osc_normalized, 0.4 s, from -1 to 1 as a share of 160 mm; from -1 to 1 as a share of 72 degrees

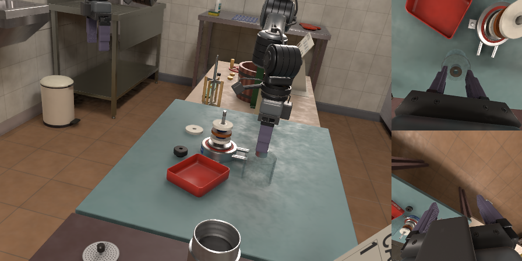R 370 -211 240, 0 0 -100, -50 -87 0, 94. L 417 355 107, 0 0 -100, -98 -18 0, 44. Camera 1213 515 492, -83 -36 -43, -45 89 12

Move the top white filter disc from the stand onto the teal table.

[0.000, 0.000, 0.000, 0.000, 0.000, 0.000, -1.00, -0.151, -0.332, 0.313, 0.000, 0.000, 0.000, -0.53]
